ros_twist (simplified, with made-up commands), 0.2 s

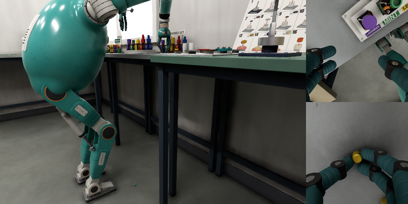R 573 -66 878, 0 0 -100, 93 -36 0, 6, tips 0 -13 146, 12 13 147, -12 7 147. L 380 170 1037, 0 0 -100, -64 -77 0, 60, tips 0 40 146, 12 -37 147, -12 -38 147. Base. Camera -270 -1100 883, 56 78 -28, 81 -58 -2

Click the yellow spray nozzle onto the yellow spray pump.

right_twist: {linear: {x: -0.001, y: 0.001, z: -0.002}, angular: {x: 0.00, y: 0.00, z: 0.00}}
right_gripper: {position: 0.000}
right_thumb: {thumb_x: 0.000, thumb_y: 0.084, thumb_z: -0.037}
right_index: {index_x: 0.000, index_y: -0.061, index_z: -0.028}
right_middle: {middle_x: 0.000, middle_y: -0.046, middle_z: -0.029}
left_twist: {linear: {x: 0.000, y: 0.000, z: 0.000}, angular: {x: 0.00, y: 0.00, z: 0.00}}
left_gripper: {position: 0.060}
left_thumb: {thumb_x: 0.000, thumb_y: 0.000, thumb_z: 0.000}
left_index: {index_x: 0.000, index_y: 0.000, index_z: 0.000}
left_middle: {middle_x: 0.000, middle_y: 0.000, middle_z: 0.000}
cmd_vel: {linear: {x: 0.000, y: 0.000}, angular: {z: 0.00}}
